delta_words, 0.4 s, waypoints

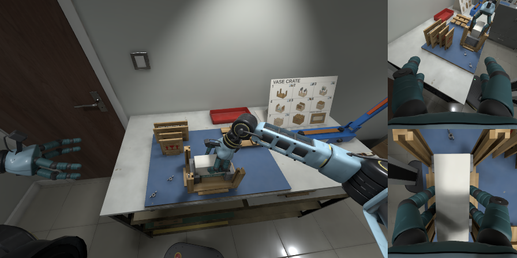R 77 511 297, -37 93 -4, -11 0 99, 50, tips 18 -33 131, 19 33 131, -19 33 131, -19 -33 131. L -380 385 243, 76 50 42, 54 -12 -83, 112, tips 19 66 131, 19 -66 131, -19 -66 131, -19 66 131. Base. Camera 643, 0 72 69, 100 0 0

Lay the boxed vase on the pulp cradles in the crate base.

R right 0 open 17t500490500i500509500m500509500r500491500 L right 0 tipaway 0 B500500500
